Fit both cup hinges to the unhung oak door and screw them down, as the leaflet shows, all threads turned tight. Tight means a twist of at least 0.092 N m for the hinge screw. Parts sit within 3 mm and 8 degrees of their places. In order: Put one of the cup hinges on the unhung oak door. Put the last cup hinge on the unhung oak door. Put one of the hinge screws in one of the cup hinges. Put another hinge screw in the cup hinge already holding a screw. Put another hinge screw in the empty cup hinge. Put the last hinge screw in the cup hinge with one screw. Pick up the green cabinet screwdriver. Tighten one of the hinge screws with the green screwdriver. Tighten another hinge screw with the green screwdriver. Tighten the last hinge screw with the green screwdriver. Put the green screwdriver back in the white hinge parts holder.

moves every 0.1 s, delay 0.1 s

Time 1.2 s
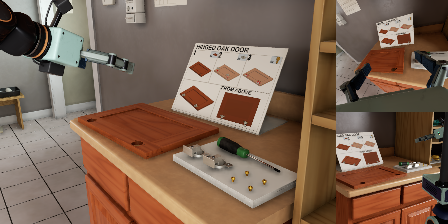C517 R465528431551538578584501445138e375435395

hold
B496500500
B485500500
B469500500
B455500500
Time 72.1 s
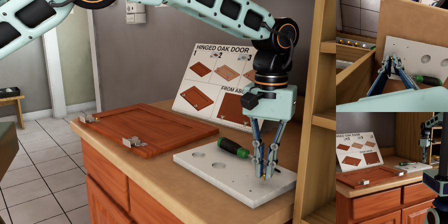C517 R550579406500600500412500548008e471482376

R468485526499484501500
R464494530500481501500e485480500
R463498531501481501500e487484500
R462499532501481501500e488485502
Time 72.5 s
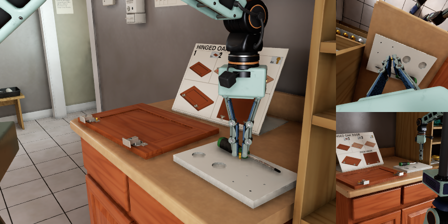C517 R537572416501600499404501529008e464471377

R463499532500481501500
R464500531500481501500
R464501531501481501500
R463500531501481501500
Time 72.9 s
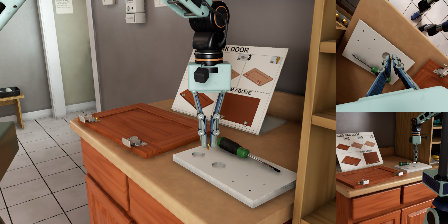C517 R521572430501600499400501501008e459465379

R463499532500481501500
R463500531500481501500
R464500531500481501500
R463500531500481501500e497496509
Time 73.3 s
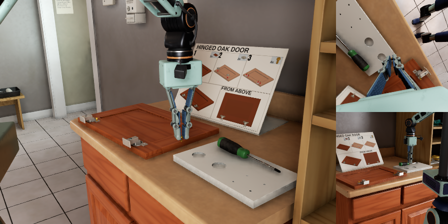C517 R504572443500600499404500473008e455460383

R462501532500481501500e498497510
R464504531501482501500e500499512
R466508530501483501500e503501514
R474515523500488500500e506505514
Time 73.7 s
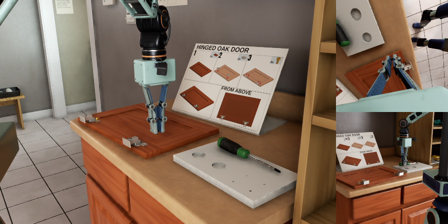C517 R488573456500600499415500447008e454458389

R482519515500493500500
R491513507
R497505502
hold
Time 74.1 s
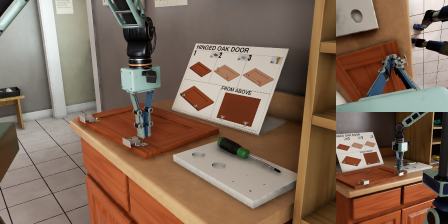C517 R479579464500600499423499437008e456461394

hold
hold
R500503501
R500506502
R501507502
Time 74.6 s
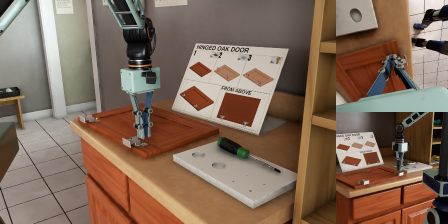C517 R479580464500600500422500437008e457461394

R501505500
R500503500
hold
hold
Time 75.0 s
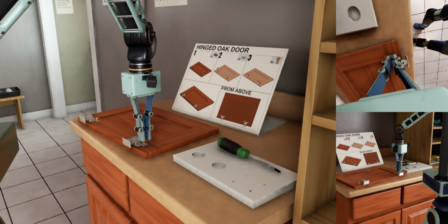C517 R479582464500600500422500437008e458462395

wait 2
R500501499
R499502499
R499503499
R500503500
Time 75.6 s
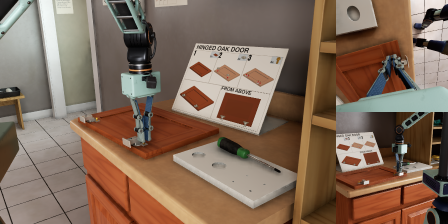C517 R479583464500600500422500437008e458462395

R500502500
R500502500
hold
hold
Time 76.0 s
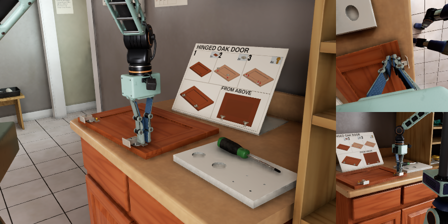C517 R479583464500600500422500437008e458463395

R500501500500500500510
hold
hold
hold
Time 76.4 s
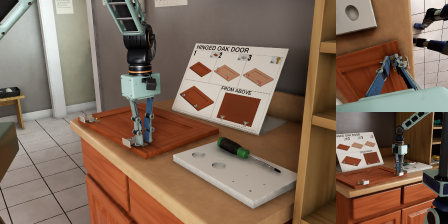C517 R479584464500600500422500437018e458463395

hold
hold
R500493500
R502484500
R508473499
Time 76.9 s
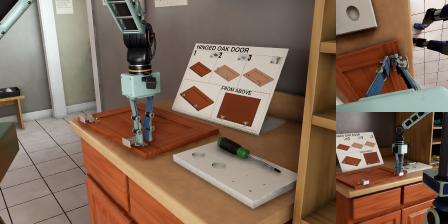C517 R479582464500600500422500437018e458462395

R515467497499500499540
R518474496494500496540
R520484496488501492540
R521491497485501489534
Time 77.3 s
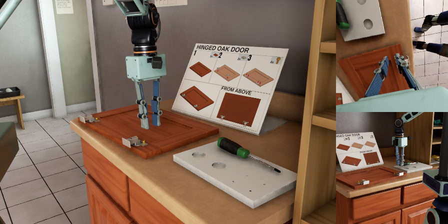C517 R485570463504600494422500437033e454458394

R524493496485501488500
R526495495485501488500
R528497496485501488500
R527499496485501489500
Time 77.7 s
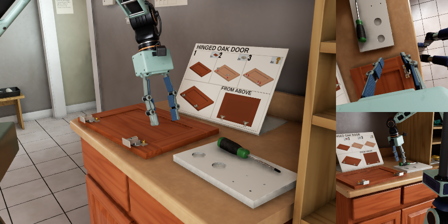C517 R496568461520594473421499438061e453459406

R526499496485501488500
R525499495484501488500e507519530
R525499496484501488500e507521529
R526499496485501488500e506522529
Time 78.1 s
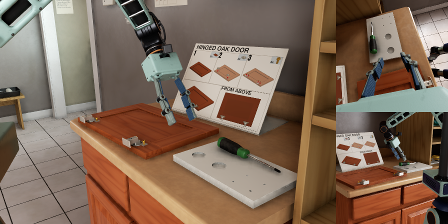C517 R507567459534581452420498440061e456466419

R526499496485500488500
R526500496485500488500
R527501496485500488500
R526502496485501488500
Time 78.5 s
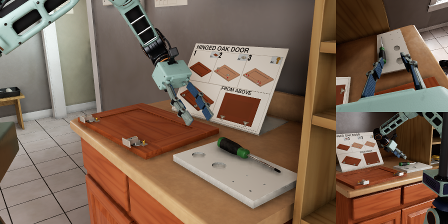C517 R518567457545562436419499442061e458476432

R525504496485501489500
R527508496488500491500
R528512496491500493500
R527515495495499496500
